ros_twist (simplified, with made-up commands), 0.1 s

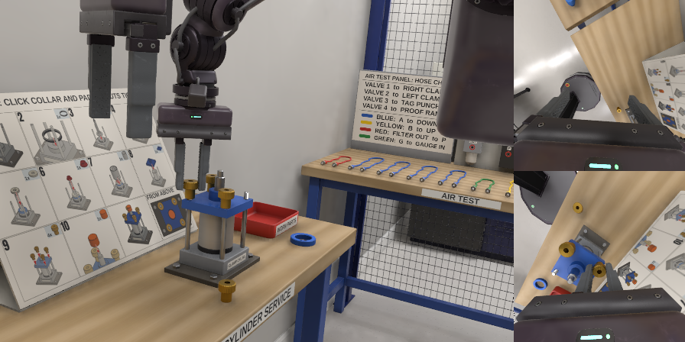R 513 -31 145, 0 0 -100, 75 66 0, 23. L 392 274 286, 0 0 -100, 86 -50 0, 110. Base. Camera 27 678 358, 45 -87 -21, -88 -48 8

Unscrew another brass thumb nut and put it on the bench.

right_twist: {linear: {x: 0.000, y: 0.000, z: 0.000}, angular: {x: -0.03, y: -0.02, z: 2.09}}
right_gripper: {position: 0.000}
left_twist: {linear: {x: 0.000, y: 0.000, z: 0.000}, angular: {x: 0.00, y: 0.00, z: 0.00}}
left_gripper: {position: 0.110}
cmd_vel: {linear: {x: 0.000, y: 0.000}, angular: {z: 0.00}}
